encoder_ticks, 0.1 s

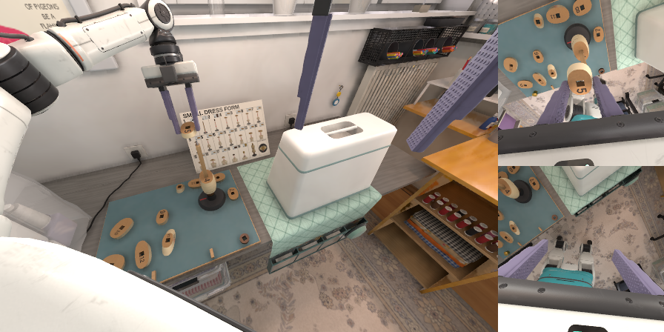R joints 140 15 -101 84 -42 99 -112, 370 -35 516, 0 0 -100, 0 -100 0, 128. L joints 107 48 -98 60 115 -111 49, 491 355 361, -25 -23 -94, 54 -84 6, 47. Torso joints 390. Base. Camera 146 29 632, 67 25 -70, 35 -94 0
3644,2222,899,3008,1567,3169,773,128,3270,2589,935,2731,3355,782,2606,47,390,0,0,2048

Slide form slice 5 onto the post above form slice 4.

3644,2222,899,3009,1567,3169,773,128,3261,2573,926,2648,3348,754,2631,42,390,0,0,2048
